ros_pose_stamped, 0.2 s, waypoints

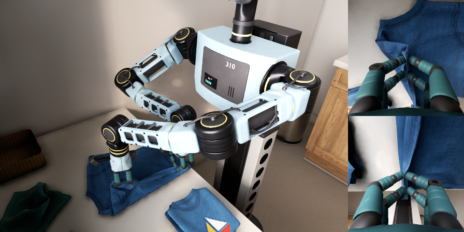R 256 -24 46, 0 0 -100, -1 -100 0, 0, tips 19 -10 129, 19 5 127, -19 8 128, -19 -8 129. L 479 -60 72, 0 0 -100, -36 -93 0, 0, tips 19 10 128, 19 -7 128, -19 -9 128, -19 7 128. Base. Camera 728 520 759, -51 -65 -56, -79 61 3
right_pose: {position: {x: 0.2560, y: -0.0239, z: 0.0464}, orientation: {x: 1.000, y: -0.005, z: 0.001, w: 0.001}}
right_gripper: {position: 0.0000}
right_thumb: {thumb_x: 0.0187, thumb_y: -0.0103, thumb_z: 0.1288}
right_index: {index_x: 0.0186, index_y: 0.0049, index_z: 0.1273}
right_middle: {middle_x: -0.0186, middle_y: 0.0080, middle_z: 0.1284}
right_ring: {ring_x: -0.0186, ring_y: -0.0083, ring_z: 0.1286}
left_pose: {position: {x: 0.4786, y: -0.0598, z: 0.0724}, orientation: {x: -0.984, y: 0.181, z: 0.001, w: 0.002}}
left_gripper: {position: 0.0003}
left_thumb: {thumb_x: 0.0193, thumb_y: 0.0098, thumb_z: 0.1280}
left_index: {index_x: 0.0186, index_y: -0.0066, index_z: 0.1280}
left_middle: {middle_x: -0.0186, middle_y: -0.0085, middle_z: 0.1282}
left_ring: {ring_x: -0.0186, ring_y: 0.0073, ring_z: 0.1280}
base: {forward: 0.0000, left: 0.0000, turn_left: 0.000}

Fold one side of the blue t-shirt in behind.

right_pose: {position: {x: 0.2559, y: -0.0274, z: 0.0411}, orientation: {x: 1.000, y: -0.005, z: 0.001, w: 0.001}}
right_thumb: {thumb_x: 0.0187, thumb_y: 0.0071, thumb_z: 0.1200}
right_index: {index_x: 0.0186, index_y: -0.0181, index_z: 0.1126}
right_middle: {middle_x: -0.0186, middle_y: -0.0186, middle_z: 0.1117}
right_ring: {ring_x: -0.0186, ring_y: 0.0185, ring_z: 0.1119}
left_pose: {position: {x: 0.4781, y: -0.0707, z: 0.0597}, orientation: {x: -0.978, y: 0.211, z: 0.002, w: 0.002}}
left_gripper: {position: 0.0000}
left_thumb: {thumb_x: 0.0186, thumb_y: -0.0062, thumb_z: 0.1200}
left_index: {index_x: 0.0186, index_y: 0.0181, index_z: 0.1125}
left_middle: {middle_x: -0.0186, middle_y: 0.0169, middle_z: 0.1128}
left_ring: {ring_x: -0.0186, ring_y: -0.0176, ring_z: 0.1126}
base: {forward: -0.0001, left: -0.0001, turn_left: 0.000}
